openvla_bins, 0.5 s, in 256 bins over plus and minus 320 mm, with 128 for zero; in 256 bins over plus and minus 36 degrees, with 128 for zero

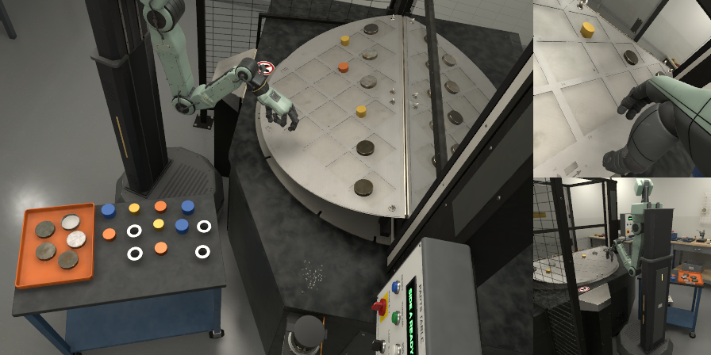R 57 -217 1791, 4 62 78, 89 33 -31, 71, tips 19 11 149, 31 101 150, 9 102 150, -13 48 80. Base. Camera 2292, 9 -58 -81

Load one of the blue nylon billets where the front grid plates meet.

103 170 106 130 144 159 158 128 128 128 128 128 128 128 128 128 128 128 128 128 128 128
